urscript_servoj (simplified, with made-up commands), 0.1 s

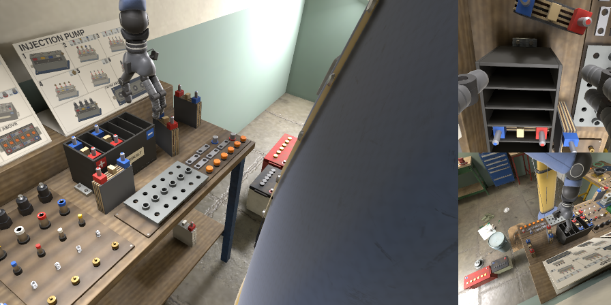R joints 100 54 -121 98 -67 3 -39, 745 -446 1034, -1 0 -100, -99 13 1, 110, tips 0 -65 177, 15 62 179, -15 73 178. Torso joints 915. Base. Camera 133 282 1565, 29 -74 -61, -90 -43 9
servoj([1.7522, 0.9390, -2.1200, 1.7126, -1.1671, 0.0514, -0.6815])
rq_move(71)
set_thumb([0.000, -0.065, 0.177])
set_index([0.015, 0.062, 0.179])
set_middle([-0.015, 0.073, 0.178])
set_torso([0.915])
set_base([0.000, 0.000, 0.0000])

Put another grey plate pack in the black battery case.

servoj([1.7502, 1.0248, -2.1415, 1.7015, -1.1541, 0.0415, -0.6990])
rq_move(74)
set_thumb([0.000, -0.066, 0.177])
set_index([0.015, 0.063, 0.179])
set_middle([-0.015, 0.066, 0.178])
set_torso([0.917])
set_base([0.000, 0.000, 0.0002])
